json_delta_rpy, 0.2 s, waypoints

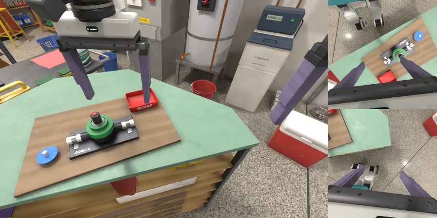R 356 -260 250, 0 0 -100, 0 -100 0, 128. L 424 133 227, 0 0 -100, 2 100 0, 128. Base. Camera 151 5 456, 71 5 -70, 7 -100 0

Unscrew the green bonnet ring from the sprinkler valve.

{"right": {"position": {"x": 0.0, "y": 0.8, "z": 0.2}}, "left": {"position": {"x": 8.7, "y": 33.7, "z": -23.0}, "rotation": {"roll": 0.0, "pitch": 0.0, "yaw": -6.0}, "grip": 0.88}}
